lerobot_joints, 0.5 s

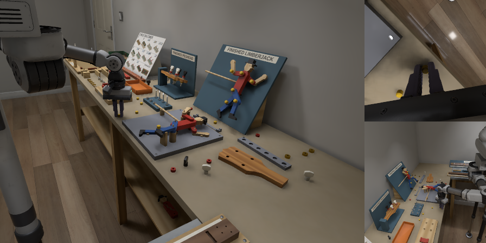R joints -97 97 99 135 92 79 -90, 534 173 18, 0 0 -100, -80 61 0, 13. Torso joints 636. Base. Camera 122 -712 440, 60 68 -43, 77 -64 5
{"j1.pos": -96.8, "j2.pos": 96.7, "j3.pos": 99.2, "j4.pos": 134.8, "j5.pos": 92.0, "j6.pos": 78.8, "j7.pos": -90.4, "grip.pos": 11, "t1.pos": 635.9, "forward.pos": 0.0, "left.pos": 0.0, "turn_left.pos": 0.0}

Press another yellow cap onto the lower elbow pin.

{"j1.pos": -90.8, "j2.pos": 103.3, "j3.pos": 85.7, "j4.pos": 134.7, "j5.pos": 77.8, "j6.pos": 83.8, "j7.pos": -96.5, "grip.pos": 0, "t1.pos": 635.9, "forward.pos": 0.1, "left.pos": -0.1, "turn_left.pos": 0.0}
